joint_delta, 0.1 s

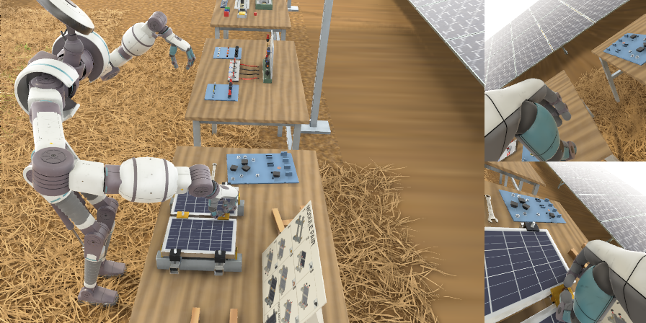R joints 101 72 -94 90 106 -45 -31, 728 -462 120, 0 0 -100, 76 65 0, 1, tips 25 42 134, 27 72 136, 9 56 78. L joints 3 56 49 133 69 -96 14, 444 524 291, 0 1 -100, -100 0 0, 40, tips 21 -28 153, 33 -89 155, 9 -88 155. Torso joints 505. Base. Camera 807 -1739 1232, -1 83 -56, 100 3 2

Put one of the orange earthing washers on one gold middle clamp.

R500500500500500500500499t500500500i500499500m500500500 L500500500500500500500499t500500500i500500500 B500500500
